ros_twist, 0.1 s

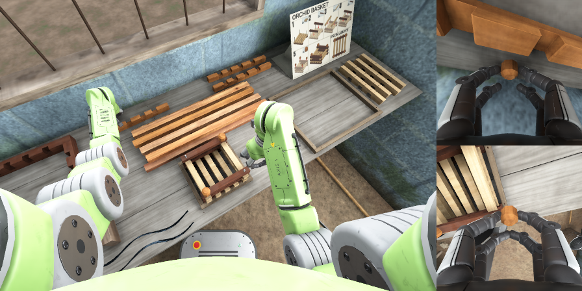R 386 -134 941, 0 0 -100, 29 -96 0, 21, tips 19 -18 145, 18 19 146, -18 5 142, -18 -5 141. L 662 500 826, 35 36 -87, -72 70 0, 28, tips 19 22 146, 18 -22 147, -18 -22 147, -18 22 147. Base. Head 0 62. Camera 98 1 1599, 47 0 -88, 0 -100 0

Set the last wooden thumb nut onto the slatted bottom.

right_twist: {linear: {x: 0.000, y: 0.000, z: 0.000}, angular: {x: 0.00, y: 0.00, z: 0.00}}
right_gripper: {position: 0.007}
right_thumb: {thumb_x: 0.000, thumb_y: 0.000, thumb_z: 0.000}
right_index: {index_x: 0.000, index_y: 0.000, index_z: 0.000}
right_middle: {middle_x: 0.000, middle_y: 0.000, middle_z: 0.000}
right_ring: {ring_x: 0.000, ring_y: 0.000, ring_z: 0.000}
left_twist: {linear: {x: 0.000, y: 0.000, z: 0.000}, angular: {x: 0.00, y: 0.00, z: 0.00}}
left_gripper: {position: 0.021}
left_thumb: {thumb_x: 0.000, thumb_y: -0.011, thumb_z: -0.009}
left_index: {index_x: 0.000, index_y: 0.035, index_z: -0.019}
left_middle: {middle_x: 0.000, middle_y: 0.034, middle_z: -0.020}
left_ring: {ring_x: 0.000, ring_y: -0.030, ring_z: -0.015}
cmd_vel: {linear: {x: 0.000, y: 0.000}, angular: {z: 0.00}}
head: {pan: 0.00, tilt: 0.00}
